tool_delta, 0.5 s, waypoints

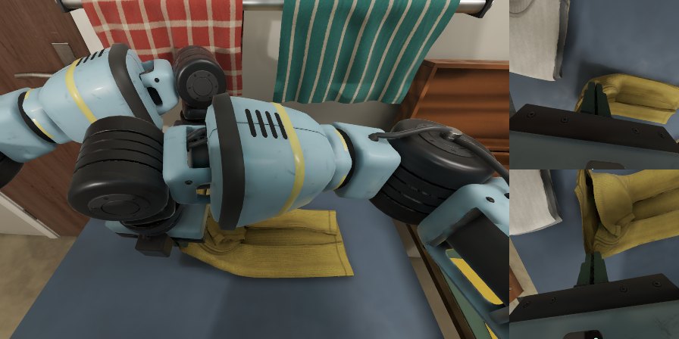R -124 340 169, -6 98 18, 100 7 -5, 3. L -97 338 305, -8 100 -5, 100 8 -4, 2. Base. Head 3 46. Camera 1241, 0 72 70, 100 0 0

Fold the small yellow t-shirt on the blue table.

R505493451507500501498 L494493450507500500501
